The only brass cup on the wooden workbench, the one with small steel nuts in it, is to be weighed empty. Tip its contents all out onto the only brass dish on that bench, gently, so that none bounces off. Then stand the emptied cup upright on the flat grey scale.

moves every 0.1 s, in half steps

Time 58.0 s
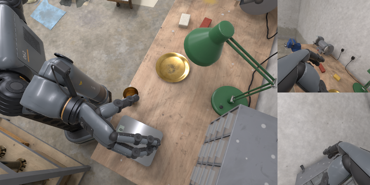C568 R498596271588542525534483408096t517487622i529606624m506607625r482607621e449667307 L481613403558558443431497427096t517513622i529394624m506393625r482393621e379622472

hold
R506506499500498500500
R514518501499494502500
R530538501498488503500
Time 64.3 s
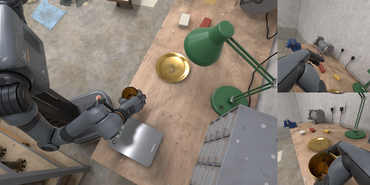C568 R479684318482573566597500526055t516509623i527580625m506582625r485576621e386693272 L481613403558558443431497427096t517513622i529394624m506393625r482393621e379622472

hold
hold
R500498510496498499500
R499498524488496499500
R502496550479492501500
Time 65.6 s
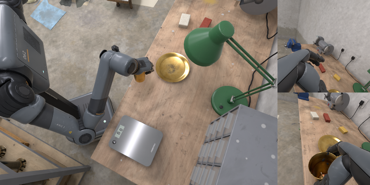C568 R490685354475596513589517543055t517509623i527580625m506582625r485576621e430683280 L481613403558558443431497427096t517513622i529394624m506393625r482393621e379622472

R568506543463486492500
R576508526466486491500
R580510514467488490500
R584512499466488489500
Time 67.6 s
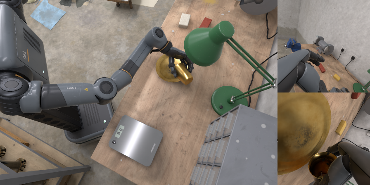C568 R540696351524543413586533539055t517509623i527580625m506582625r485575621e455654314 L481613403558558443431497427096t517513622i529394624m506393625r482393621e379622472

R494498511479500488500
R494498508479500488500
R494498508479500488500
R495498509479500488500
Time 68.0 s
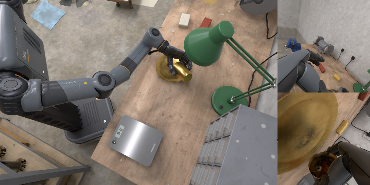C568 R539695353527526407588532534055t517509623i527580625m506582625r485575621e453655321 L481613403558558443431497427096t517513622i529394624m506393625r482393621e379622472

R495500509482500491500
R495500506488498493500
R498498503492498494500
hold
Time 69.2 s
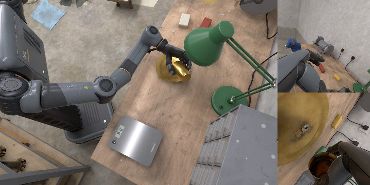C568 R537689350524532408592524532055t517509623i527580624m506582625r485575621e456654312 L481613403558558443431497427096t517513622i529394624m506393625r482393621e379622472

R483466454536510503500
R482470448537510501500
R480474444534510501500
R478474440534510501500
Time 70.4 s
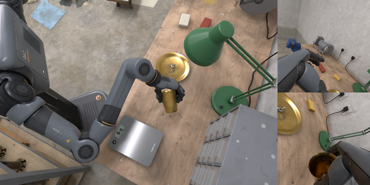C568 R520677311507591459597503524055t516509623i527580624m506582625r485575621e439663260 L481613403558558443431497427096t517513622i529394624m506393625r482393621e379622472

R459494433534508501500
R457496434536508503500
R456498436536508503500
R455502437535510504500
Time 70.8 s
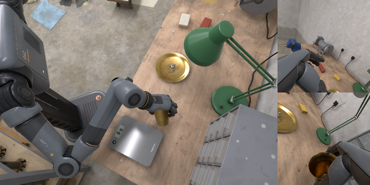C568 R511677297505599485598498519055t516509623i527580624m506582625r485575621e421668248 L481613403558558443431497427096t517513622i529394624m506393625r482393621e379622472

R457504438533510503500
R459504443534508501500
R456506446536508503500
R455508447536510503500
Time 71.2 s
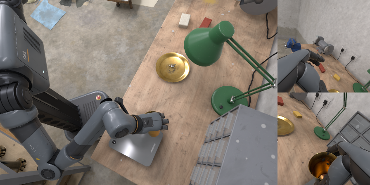C568 R501678285503599511599496511055t516509623i527580624m506582625r485575621e403675246 L481613403558558443431497427096t517513622i529394624m506393625r482393621e379622472

R458510452534510501500
R462512458534508501500
R464514462536508503500
R466516466536508503500
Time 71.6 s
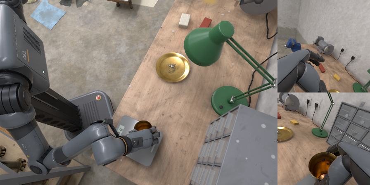C568 R493680276504593537600494503055t516509623i527580624m506582625r485575621e389682251 L481613403558558443431497427096t517513622i529394624m506393625r482393621e379622472

R469518471535508504500
R474522475533508503500
R479530481524506501500
R486536489513502500500
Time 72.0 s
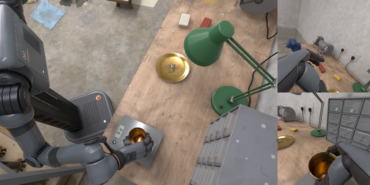C568 R487684271505582556600496497055t516509623i527580624m506582625r485575621e380686257 L481613403558558443431497427096t517513622i529394624m506393625r482393621e379622472

R492536494504500501500
R498530499502500501500
R500520500
R500512500
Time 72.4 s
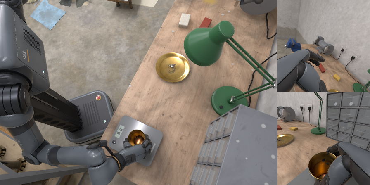C568 R486692270505580560600496496055t516509623i527580624m506582625r485575621e377687259 L481613403558558443431497427096t517513622i529394624m506393625r482393621e379622472

hold
hold
hold
Rt501520498i500490499m500492498r500498500
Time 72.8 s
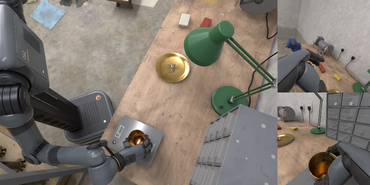C568 R486692270506580560600496496055t516509623i527580624m506582625r485575621e377687259 L481613403558558443431497427096t517513622i529394624m506393625r482393621e379622472

Rt500507500i500497500m500497500r500499500
R498502499t500499500i500501500m500501500r500501500
Rt500499500i500501500m500501500r500501500
Rt500499500i500501500m500502500r500502500
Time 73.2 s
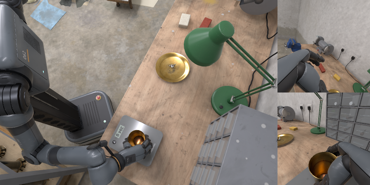C568 R486692270505580560600496496059t516507623i527582624m506583625r485576621e377687259 L481613403558558443431497427096t517513622i529394624m506393625r482393621e379622472

R500500500t500498500i500502500m500502500r500503500
R498498499t500495500i501507500m500505500r499508500
R500496497t500490500i501514500m500510500r499517500
R499490494t500487500i502520499m500514500r498517500
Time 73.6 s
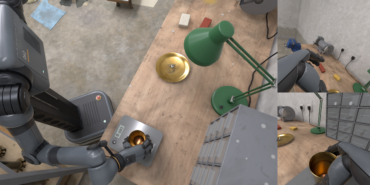C568 R486692270505580559600496496071t516502624i527590625m506589625r484586621e377687259 L481613403558558443431497427096t517513622i529394624m506393625r482393621e379622472

R499484489t501485499i501513500m500517500r498519500
R498472480t501490498i501509498m500513499r499511500
R498460473r499507500
R497444465r500504500
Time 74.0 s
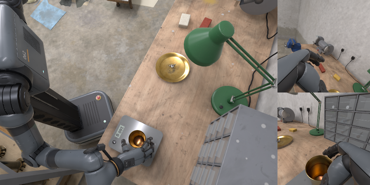C568 R486686266506580559600496496096t517487622i529603624m506606624r482604621e379685256 L481613403558558443431497427096t517513622i529394624m506393625r482393621e379622472

R495432458m500501500
R494426455
R496424456
R497428462
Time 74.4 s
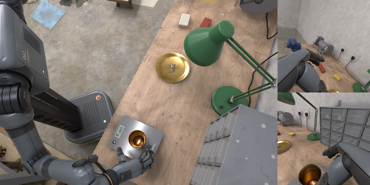C568 R485671256506580560600496496096t517487622i529602625m506607624r482607621e384680249 L481613403558558443431497427096t517513622i529394624m506393625r482393621e379622472

R497432468
R497450478
R498470486
R501486493
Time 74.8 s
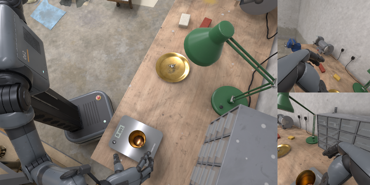C568 R484660251505580560600496496096t517487622i529602625m506607624r482607621e388676244 L481613403558558443431497427096t517513622i529394624m506393625r482393621e379622472

hold
R500500500
hold
hold
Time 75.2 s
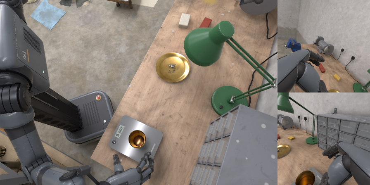C568 R484659251505580560600496496096t517487622i529602625m506607624r482607621e389675244 L481613403558558443431497427096t517513622i529394624m506393625r482393621e379622472

hold
hold
hold
hold
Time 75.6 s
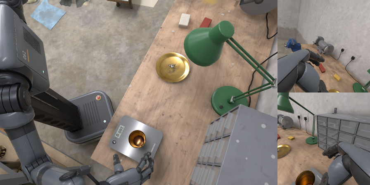C568 R484659251506580560600496496096t517487622i529602625m506607624r482607621e389675244 L481613403558558443431497427096t517513622i529394624m506393625r482393621e379622472

done
